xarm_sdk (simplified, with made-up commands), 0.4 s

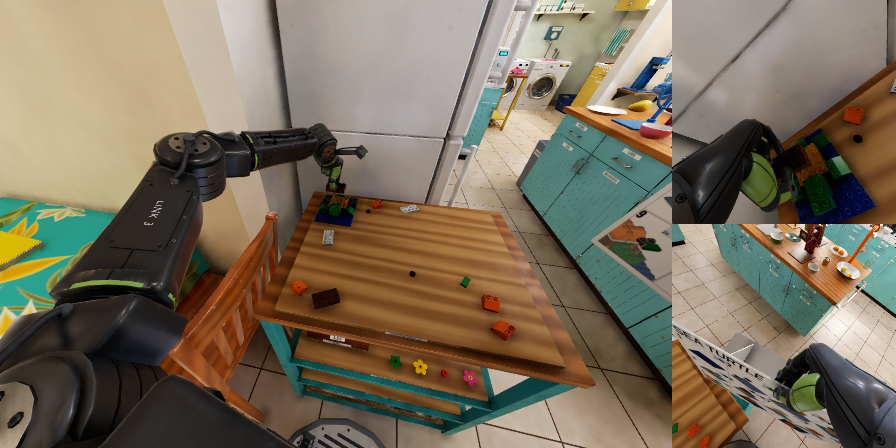R 478 -504 1289, 7 41 -91, 53 -78 -32, 0, tips 16 40 125, 23 52 126, 4 53 126, -13 52 122, -27 51 109. L 700 295 955, 2 1 -100, -98 -20 -3, 9, tips 17 -29 107, 18 -62 108, 6 -45 63, -10 -43 56, -22 -41 51. Base. Head 24 41. Camera 101 32 1360, 69 30 -66, 40 -92 0
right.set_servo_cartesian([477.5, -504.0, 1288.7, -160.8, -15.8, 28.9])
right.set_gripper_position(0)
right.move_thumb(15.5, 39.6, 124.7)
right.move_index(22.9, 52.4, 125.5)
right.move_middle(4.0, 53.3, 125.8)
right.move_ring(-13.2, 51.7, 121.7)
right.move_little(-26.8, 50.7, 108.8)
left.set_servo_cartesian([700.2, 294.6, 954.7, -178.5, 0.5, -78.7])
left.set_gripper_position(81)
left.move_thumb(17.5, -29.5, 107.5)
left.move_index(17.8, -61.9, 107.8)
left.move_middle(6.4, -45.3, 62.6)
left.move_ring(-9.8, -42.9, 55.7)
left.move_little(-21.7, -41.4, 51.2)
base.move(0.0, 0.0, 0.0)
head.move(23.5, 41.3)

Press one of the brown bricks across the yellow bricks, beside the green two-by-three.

right.set_servo_cartesian([477.5, -503.3, 1289.7, -160.9, -15.8, 29.0])
right.set_gripper_position(4)
right.move_thumb(16.5, 58.6, 116.7)
right.move_index(20.1, 38.9, 119.6)
right.move_middle(3.5, 51.5, 124.8)
right.move_ring(-12.2, 47.7, 119.7)
right.move_little(-26.8, 50.6, 108.7)
left.set_servo_cartesian([700.2, 293.3, 950.7, -178.5, 0.5, -78.7])
left.set_gripper_position(0)
left.move_thumb(17.0, -33.1, 105.6)
left.move_index(18.9, -55.7, 104.6)
left.move_middle(6.5, -44.6, 62.4)
left.move_ring(-10.0, -42.3, 56.0)
left.move_little(-21.4, -41.5, 51.3)
